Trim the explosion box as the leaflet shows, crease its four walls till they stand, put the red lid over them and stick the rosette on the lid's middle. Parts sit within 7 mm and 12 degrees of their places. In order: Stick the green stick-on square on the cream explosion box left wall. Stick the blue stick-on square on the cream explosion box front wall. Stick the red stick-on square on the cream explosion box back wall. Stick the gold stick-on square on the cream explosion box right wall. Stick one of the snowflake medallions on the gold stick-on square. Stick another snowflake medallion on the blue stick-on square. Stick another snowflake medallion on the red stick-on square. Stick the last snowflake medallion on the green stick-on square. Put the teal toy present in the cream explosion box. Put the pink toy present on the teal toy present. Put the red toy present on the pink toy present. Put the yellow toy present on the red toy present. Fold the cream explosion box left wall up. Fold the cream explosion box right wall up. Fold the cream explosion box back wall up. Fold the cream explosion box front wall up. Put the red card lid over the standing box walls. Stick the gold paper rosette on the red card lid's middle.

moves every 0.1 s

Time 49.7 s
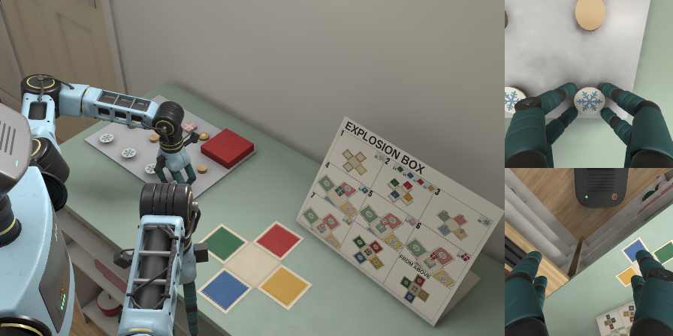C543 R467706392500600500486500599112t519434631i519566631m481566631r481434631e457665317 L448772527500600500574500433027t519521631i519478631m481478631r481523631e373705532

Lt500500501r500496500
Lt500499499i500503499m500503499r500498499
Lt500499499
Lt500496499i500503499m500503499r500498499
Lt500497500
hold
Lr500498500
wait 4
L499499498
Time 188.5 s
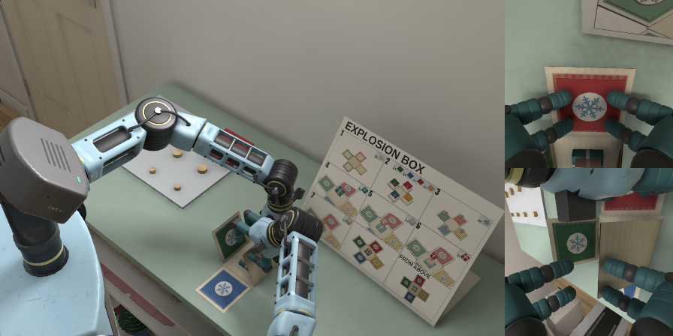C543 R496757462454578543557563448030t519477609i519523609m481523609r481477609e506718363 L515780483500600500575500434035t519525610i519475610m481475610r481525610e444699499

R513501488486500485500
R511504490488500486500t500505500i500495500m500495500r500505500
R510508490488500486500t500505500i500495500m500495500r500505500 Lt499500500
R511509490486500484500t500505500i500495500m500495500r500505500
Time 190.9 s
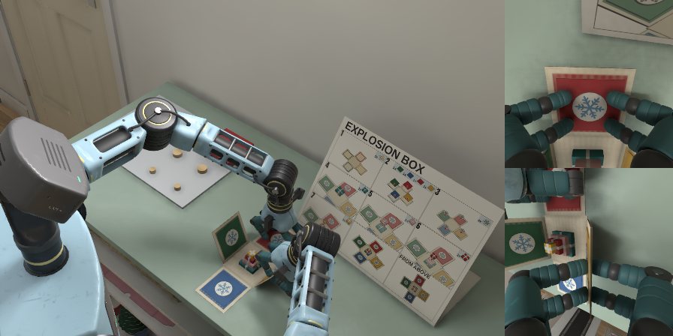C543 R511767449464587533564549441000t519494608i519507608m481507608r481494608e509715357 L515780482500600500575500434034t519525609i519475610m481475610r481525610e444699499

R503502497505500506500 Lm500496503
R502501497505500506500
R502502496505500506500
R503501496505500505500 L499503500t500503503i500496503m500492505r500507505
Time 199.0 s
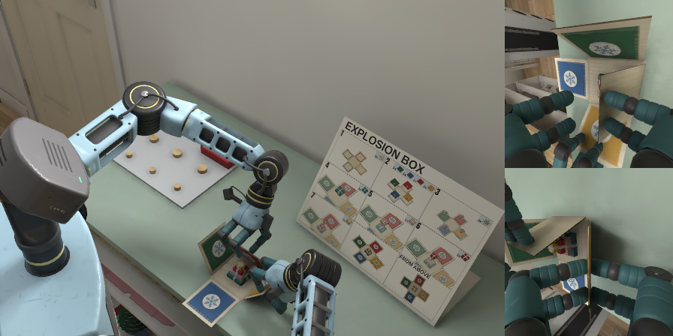C543 R505767440456580541559560446000t519494608i519507607m481507607r481494607e509720343 L489759456465586463559551563030t519523609i519477609m481477609r481525610e439691502

L490505490r500498499
L493504492498500502500r500498500
L495503495
hold
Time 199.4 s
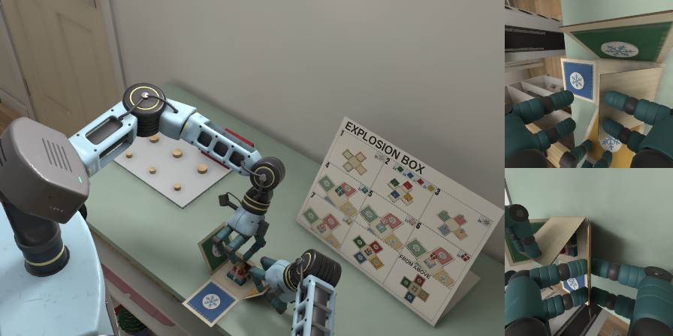C543 R505767440456580541559560446000t519494608i519507607m481507607r481494607e509720343 L486760453463584460557554562030t519523609i519477609m481477609r481523609e439692503

Lr500499500
hold
hold
Lr500501500
hold
Rt500507495i500488489m500489492
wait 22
Lr500499500
hold
hold
hold
hold
hold
hold
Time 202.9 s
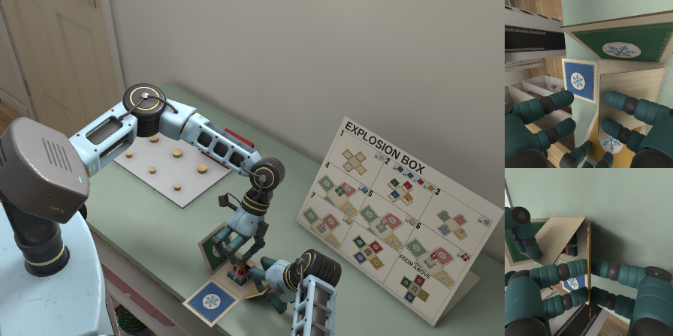C543 R505767440456580541559560446000t519494608i519507607m481507607r481494608e509720343 L486760453463584460557554561030t519523609i519477609m481477609r481523609e439692503

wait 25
Rr500510493
hold
hold
hold
hold
hold
hold
hold
hold
hold
hold
hold
hold
hold
hold
hold
hold
hold
L502497503501500499500
L506494507502500498500
L511492513503500497500
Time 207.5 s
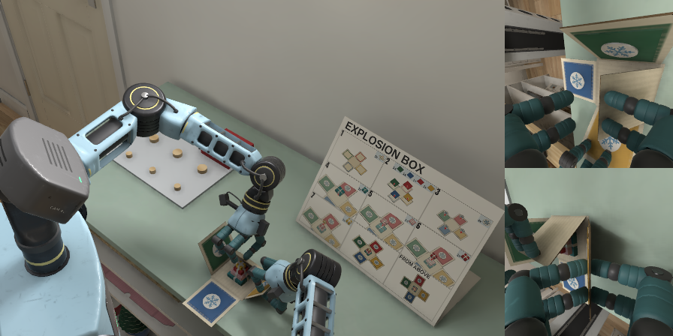C543 R505767440456580541559560446000t519494608i519507607m481507608r481494608e509720343 L487760454464585461558553562030t519523609i519477609m481477609r481523609e439692503

L515492516504500496500
L518494519505500496500
L519497521505500496500
L520501523505500496500
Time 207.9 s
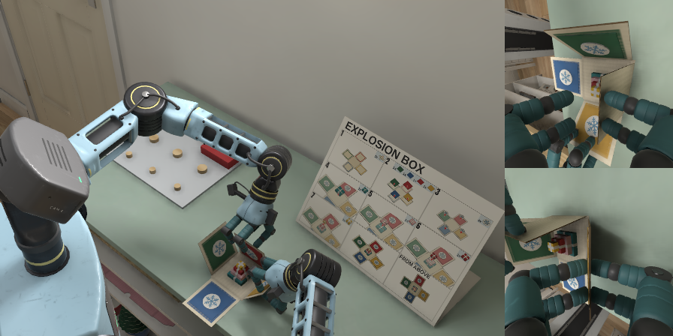C543 R505767440456580541559560446000t519494608i519507607m481507608r481494608e509720343 L493758460468588465560548564030t519523609i519477609m481477609r481523609e440691502

L520504523505500496500
L519507521505500496500
L517508519504500496500
L515500517503500497500
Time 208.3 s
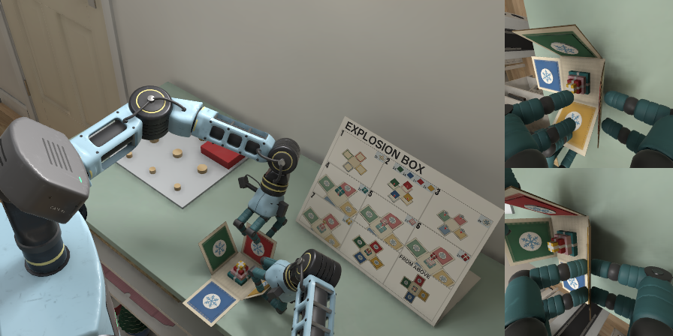C543 R505767440456580541559560446000t519494608i519507607m481507608r481494608e509720343 L501760468471591469562542566030t519523609i519477609m481477609r481523609e443692499

L513489515502500498500
L508476509
L501469502502500498500
L487471486506498496500e486476507
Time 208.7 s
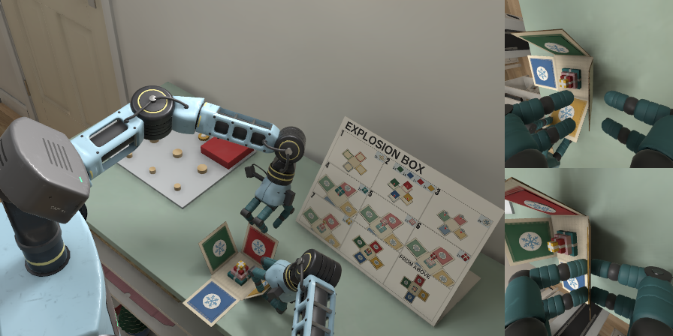C543 R505767440456580541559560446000t519494608i519507607m481507608r481494608e509720343 L504754472473592471563540567030t519523609i519477609m481477609r481523609e444690498

L473478471510497493500
L461487459513495491500
L456494453515495489500
L454498451516495489500
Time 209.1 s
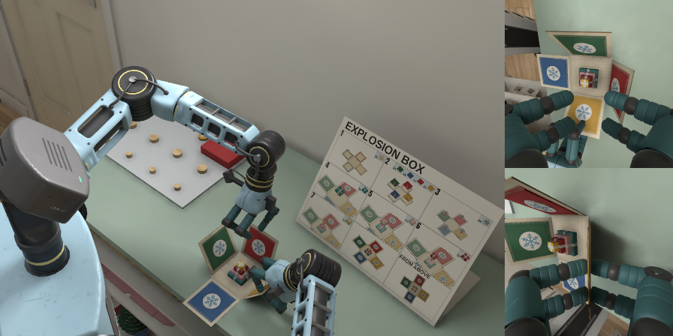C543 R505767440456580541559560446000t519494608i519507607m481507608r481494608e509720343 L494748461484597484562522575030t519523609i519477609m481477609r481523609e435680503

L454499450516495489500
L454499450515494489500
L454501450515494490500e509470478
L455509453515495490500
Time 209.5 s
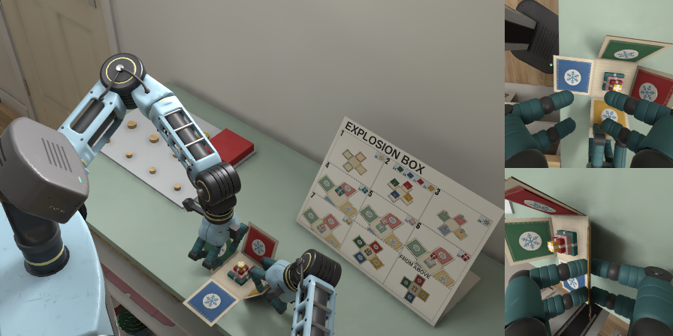C543 R505767440456580540559560446000t519494608i519507607m481507608r481494608e509720343 L478748445499600503559498581030t519523609i519477609m481477609r481523609e433670500

L459520458514496491500
L471535470509497494500
L484546483504498497500
L493546494
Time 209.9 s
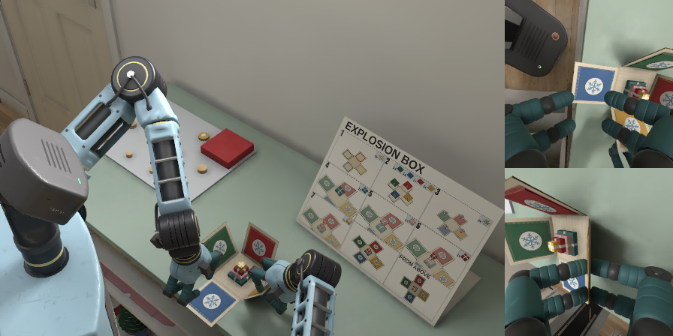C543 R505767439456580541559560446000t519494608i519507607m481507608r481494608e509721343 L468758434507598517554482582030t519523609i519477609m481477609r481523609e443666488

L496538498
L497523500
hold
hold
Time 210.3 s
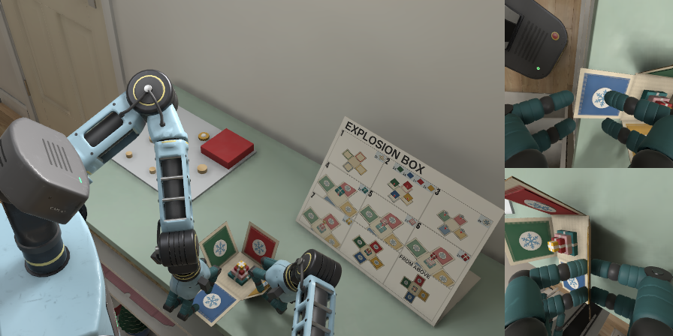C543 R505767440456580541559560446000t519494608i519507607m481507608r481494608e509720343 L467769433507598516554483582030t519523609i519477609m481477609r481523609e448671486

hold
L500500499
L500500499501501499500
L500502499503502497500
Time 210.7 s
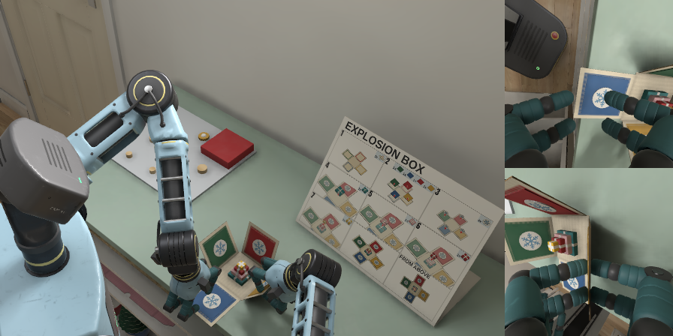C543 R505767440456580541559560446000t519494608i519507607m481507608r481494608e509720343 L467769433508598516555482582030t519523609i519477609m481477609r481523609e448671485

L500505499505504495500
L500509498508507492500
L500511498511509490500
L500513498513510489500e520499464
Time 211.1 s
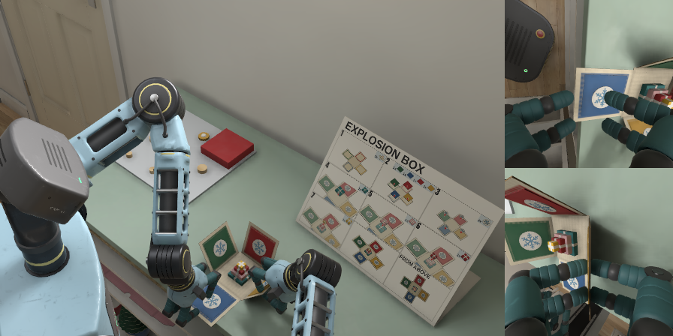C543 R505767440456580541559560446000t519494608i519507607m481507608r481494608e509720343 L468772433519595525559469575030t519523609i519477609m481477609r481523609e452671479

L500514498513509488500
L500517498512507489500
L500521499510505490500e519521471
L502520501508503492500e516528485
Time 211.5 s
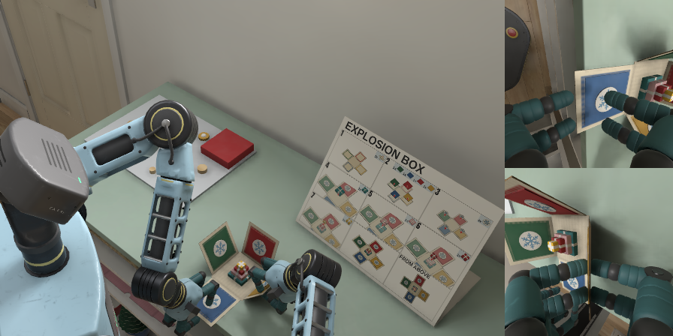C543 R505767439456580541559560446000t519494608i519507607m481507608r481494608e509720343 L469778433533587536559452564030t519523609i519477609m481477609r481523609e459674466

L503518504505502494500e510530499
L505511507503501497500e504522509
L506505509e499514515
Ri500489490r500510491 L505497507e497506516
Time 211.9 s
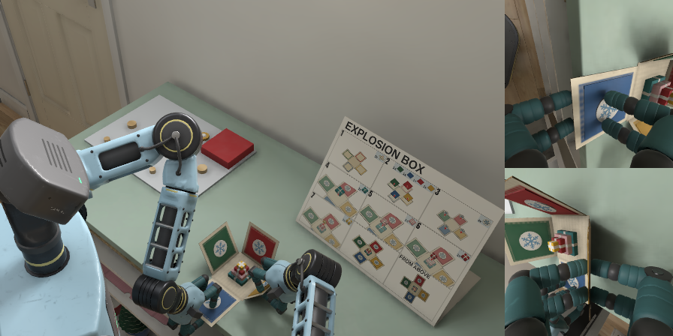C543 R505767440456580541559560446000t519494608i519507607m481507608r481494608e509720343 L471782435536585539558447562030t519523609i519477609m481477609r481523609e461682467

L502492504e496503515
L501488502499500501500e493500518
L500486501497500502500e490498522
L501484503496499504500
